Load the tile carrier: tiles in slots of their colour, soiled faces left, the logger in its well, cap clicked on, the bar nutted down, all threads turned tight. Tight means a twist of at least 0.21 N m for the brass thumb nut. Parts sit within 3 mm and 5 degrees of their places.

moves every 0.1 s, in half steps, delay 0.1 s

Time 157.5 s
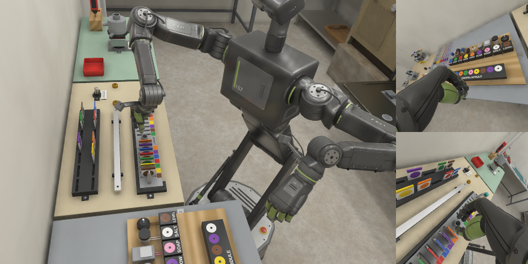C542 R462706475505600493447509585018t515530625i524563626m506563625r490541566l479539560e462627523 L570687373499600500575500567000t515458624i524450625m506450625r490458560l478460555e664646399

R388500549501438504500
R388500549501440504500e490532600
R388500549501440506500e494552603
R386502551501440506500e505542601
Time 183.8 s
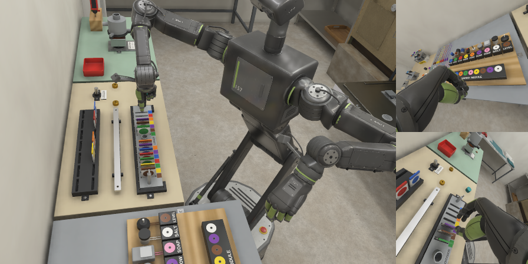C542 R463705503499600491490509599017t515531624i524563625m506563625r490540566l479539559e461631552 L570686373500600500575500567000t515458624i524450625m506450625r490458560l478460555e664646399

hold
hold
B500500496
B500500485
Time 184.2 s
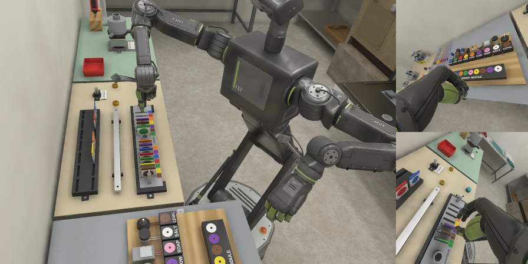C542 R463704504499600491490509599017t515531624i524563625m506563625r490540566l479539559e461631552 L570686373500600500575500567000t515458624i524450625m506450625r490458560l478460555e664646399

B500500470
B500500455
B500500444
B500500436
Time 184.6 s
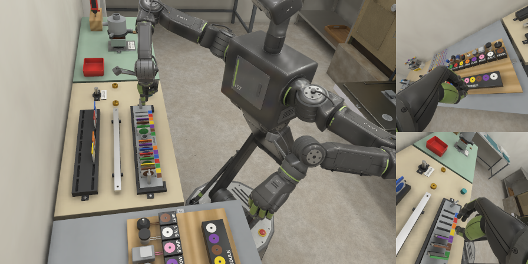C542 R464704516498600492501508600017t515531624i524563625m506563625r490540566l479539559e465631562 L556687375499600500581500558000t515458624i524450625m506450625r490458560l478460555e655646392

B500500432
B500500432
B500500436
B500500443
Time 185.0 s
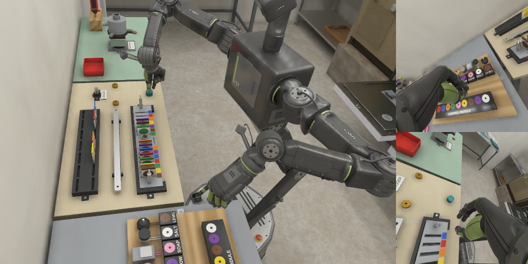C542 R469705540497600492521509597017t515531624i524563625m506563625r490540566l479539559e479631584 L529687383500600501592500540000t515458624i524450625m506450625r490458560l478460555e630646379

B500500455
B500500469
B500500484
hold
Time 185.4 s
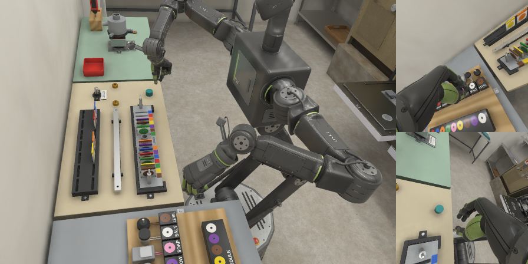C542 R474705554496600492533509594017t515531624i524563625m506563625r490540566l479539559e492631598 L515686390500600500596500529000t515458624i524450625m506450625r490458560l478460555e612646374

hold
hold
hold
R499498496500496500500
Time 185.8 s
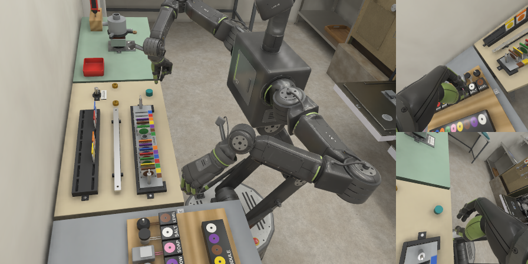C542 R474704554495600493533509594017t515531624i524563625m506563625r490540566l479539559e492631599 L515686390500600501596500528000t515458624i524450625m506450625r490458560l478460555e611646373

R481500462500476500500
R462500425502454502500
R450500402504442503500
R446500393504438503500
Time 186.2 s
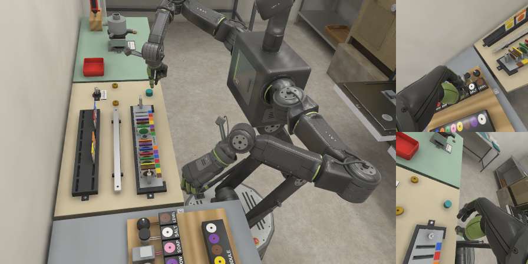C542 R468705543497600493510508599017t515531624i524563625m506563625r490540566l479539560e488630590 L515686390500600500596500528000t515458624i524450625m506450625r490458560l478460555e611646373

R448502392502438502500
R448500394502436502500e477494410
R447500398502436502500e484494413
R447500398502436502500
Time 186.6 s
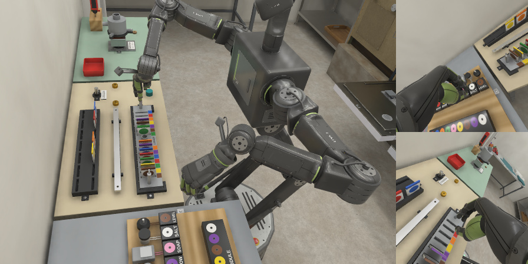C542 R456705518499600494463505593017t515531624i524563625m506563625r490540566l479539559e480629569 L515686390500600501596500528000t515458624i524450625m506450625r490458560l478460555e611646373

R445500395501436504500
R445500395501436504500
R445500395502436502500
R445500397502436502500
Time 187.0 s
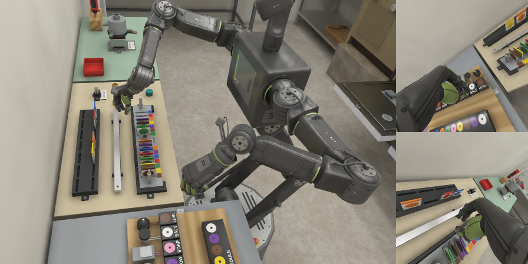C542 R444706494501600497424503565017t515531624i524563625m506563625r490540566l479539559e479630552 L515687390500600501596500528000t515458624i524450625m506450625r490458560l478460555e611646373

R445500397499436504500
R445500397499436504500
R445500397501436504500
R446504402501438504500
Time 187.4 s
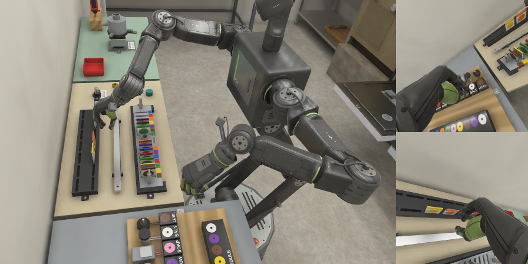C542 R432707470501600499402501521017t515531624i524563625m506563625r490540566l479539559e479634539 L515687390500600500596500528000t515458624i524450625m506450625r490458560l478460555e611646373

R458520424499442504500
R471534451499448504500
R485526481500470502500
R494510501
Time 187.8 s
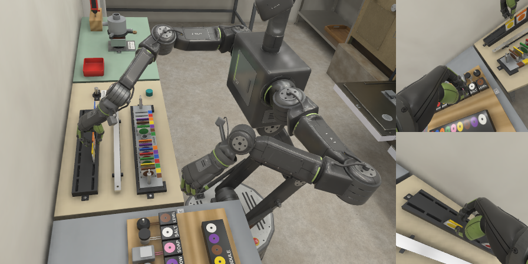C542 R425712455500600501402500480017t515531624i524563625m506563625r490540566l479539560e481643528 L515687390500600501596500528000t515458624i524450625m506450625r490458560l478460555e611646373

R499502506498498502500
hold
hold
hold
hold
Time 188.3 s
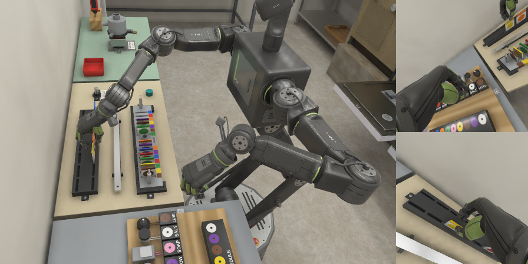C542 R424713455499600500402499478017t515531624i524563625m506563625r490540566l479539560e480645529 L515687390500600501596500528000t515458624i524450625m506450625r490458560l478460555e611646373

hold
R501496504
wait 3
R501502506500502500500
R500510510
R502520509
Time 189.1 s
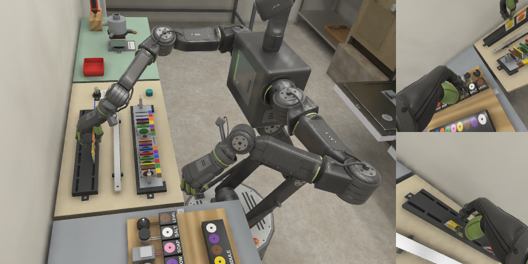C542 R424713455499600500402499479017t515531624i524563625m506563625r490540566l479539560e480645529 L515687390500600501596500528000t515458624i524450625m506450625r490458560l478460555e611646373

R503526505
R502520502
R502510502
hold
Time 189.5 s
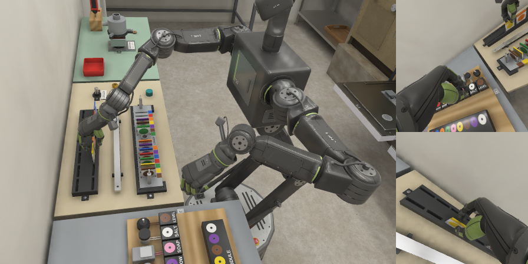C542 R424718456500600500402500479017t515531624i524563625m506563625r490540566l479539560e480647529 L515687390500600501596500528000t515458624i524450625m506450625r490458560l478460555e611646373

hold
hold
R502500502t500504500i500495500m500495500
hold
R502502500t500504500i500495500m500495500
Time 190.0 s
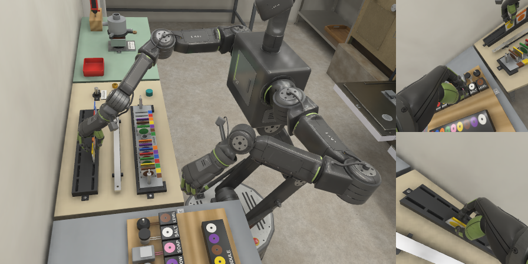C542 R424719456499600500402500479016t515532624i524562625m506562626r490540566l479539560e480648529 L515687390500600501596500528000t515458624i524450625m506450625r490458560l478460555e611646373

R500500502t500504500i500495500m500494500
R502500502t500504500i500495500m500495500
R502500502t500504500i499495500m500494500
R502502502t500504500i499495500
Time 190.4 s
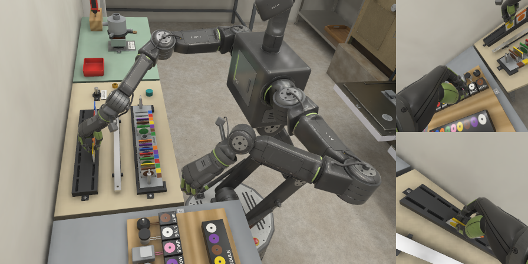C542 R424719456499600500402500479003t515537624i524555626m506555626r490540566l479539560e480648528 L515687390500600501596500528000t515458624i524450625m506450625r490458560l478460555e611646373

Rt501503499i499498499m500498499
R504498503t501508497i499497498m499497497r500501498l500500498
R504486503500502500500t501512495i499496497m499496496r500500497
R509452506500512500500t501511496i499496498m500495497r500500497l501500497
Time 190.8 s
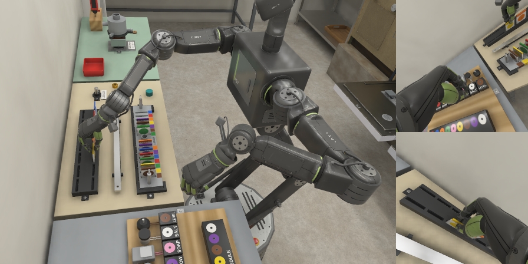C542 R424719456499600500402500479001t515537624i524553625m506553625r490540566l479539559e480648528 L515687390500600501596500528000t515458624i524450625m506450625r490458560l478460555e611646373

R519420508500524500500i499495499m500494498r500500497
R533418517500542502500i499495498r500500497l501500498
R545432531502558502500i499494498r500500497l500500498
R550456555502564500500
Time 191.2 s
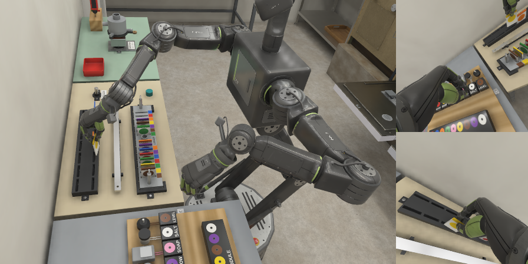C542 R428706457499600500400499498000t515539624i524553625m507553625r490540562l479539556e481639529 L515687390500600501596500528000t515458624i524450625m506450625r490458560l478460555e611646374

R552476576500566500500r500500497l500500498
R554488590502566500500e499470524
R555492594502566500500r500501498l500501498e499474526
R554492596502566500500
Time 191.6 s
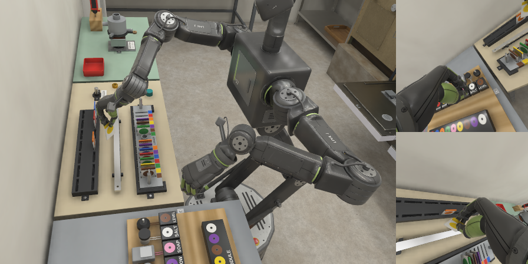C542 R439700472498600501411497546000t515539624i524553625m507553626r490540559l479539553e481631533 L515687390500600501596500528000t515458624i524450625m506450625r490458560l478460555e611646373

R555494594502566498500
R555494594502566498500r499501499l500501499
R555496594502566500500
R558512591502562500500e500484541
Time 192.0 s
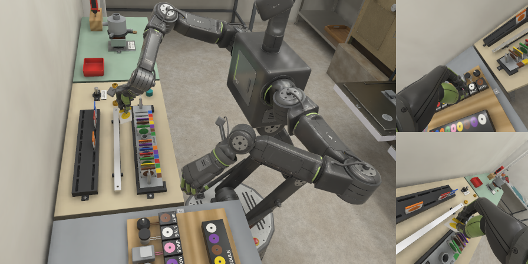C542 R450699493498600503444496583000t515539624i524553625m507553626r490541557l479541552e480628542 L515687390500600501596500528000t515458624i524450625m506450625r490458560l478460555e611646373

R557534581500556498500m499494497r500501499l500501499e500492533
R545558552500534498500
R528574522
R513552507
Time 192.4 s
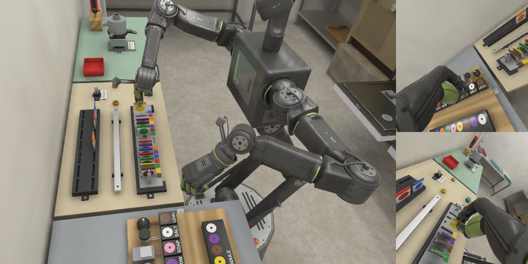C542 R461706509498600504478496598000t515539624i524553625m506553626r490542556l478542551e479628549 L515686390500600501596500528000t515458624i524450625m506450625r490458560l478460555e611646373

R504522501
R502504502500502500500
hold
hold
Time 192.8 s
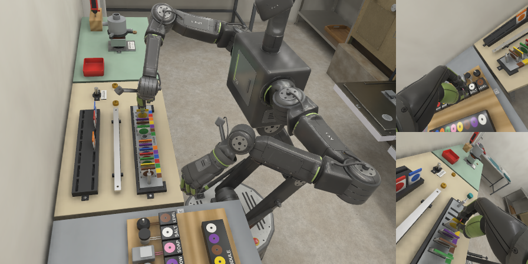C542 R462713509499600505479495598000t515539624i524553625m506553626r490542556l478542551e478632548 L515687390500600501596500528000t515458624i524450625m506450625r490458560l478460555e611646373

hold
hold
hold
R502498500
hold
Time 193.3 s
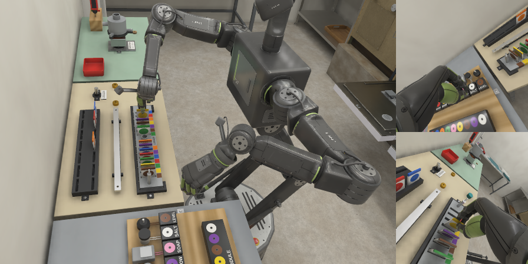C542 R462713509499600505480495598000t515539624i524553625m506553626r490542556l478542551e478632548 L515687390500600501596500528000t515458624i524450625m506450625r490458560l478460555e611646373

R502498500
hold
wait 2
R498504502506498499500t500507498i499496499m500495498r500501500
R496510501511498498500t500505499i499497499m500496498
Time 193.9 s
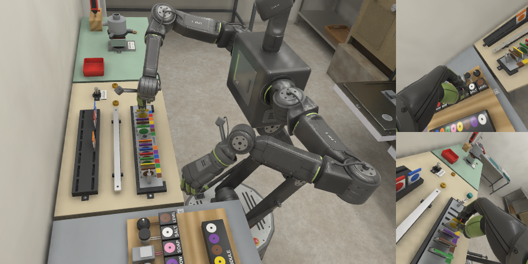C542 R463713509499600505480495598000t515539624i524553625m506553626r490542556l478542551e478632548 L515687390500600501596500528000t515458624i524450625m506450625r490458560l478460555e611646373

R498518502508498500500t499503499i499498499m500497498r500500501l501499501
R500522502m500498499r500499502l501499502
R501522504t500503499i500499499r500499503l501499503
R501520504496500499500t500502500i500499500r500499503l500499503
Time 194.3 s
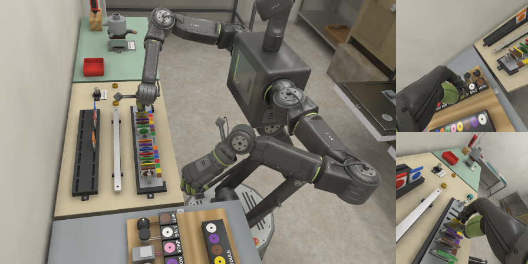C542 R462717509499599510478490597001t514537624i524553625m506553625r490542557l479541552e478635544 L515687390500600501596500528000t515458624i524450625m506450625r490458560l478460555e611646373

R501510506484500497500m500499499r500499503l500499503
R501500506473500495500r500499503
R501498506478500496500t500502499l501499502
Rr500500502
